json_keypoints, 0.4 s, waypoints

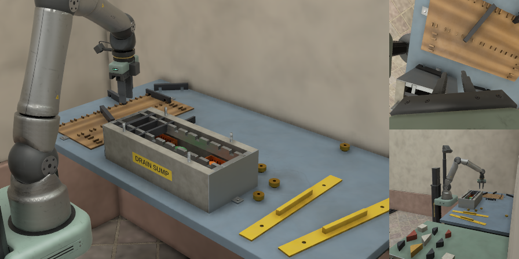R 471 193 129, -1 1 -100, 91 42 0, 34. Base. Camera -529 -1147 777, 63 65 -42, 71 -70 -2
{"arm": {"points": [472.1, 191.6, 248.7, 446.5, 181.6, 128.8, 495.1, 204.2, 128.6]}, "base": [0.0, 0.0, 0.000]}

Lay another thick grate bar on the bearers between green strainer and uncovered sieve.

{"arm": {"points": [489.5, 291.7, 238.0, 462.7, 295.5, 118.0, 515.8, 288.4, 117.9]}}
